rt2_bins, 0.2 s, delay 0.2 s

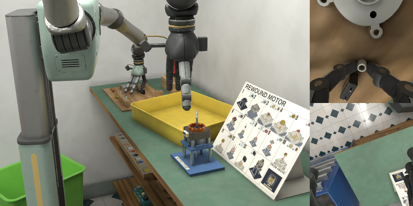R 362 -559 1229, 0 0 -100, 0 100 0, 126, tips 0 -75 145, 23 74 147, 0 74 147, -23 74 147. L 294 811 827, 1 0 -100, 69 73 0, 11, tips 0 16 145, 23 -98 133, 0 -13 147, -23 -100 132. Base. Camera 242 -1492 1528, 6 94 -32, 100 -7 -3

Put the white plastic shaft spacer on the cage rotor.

0 128 128 128 128 128 128 0 128 128 128 128 128 128 128 128 128 128 128 128 129 128 136 128 128 128 255 128 127 128 128 133 132 128 129 128 128 133 132 128 128 128
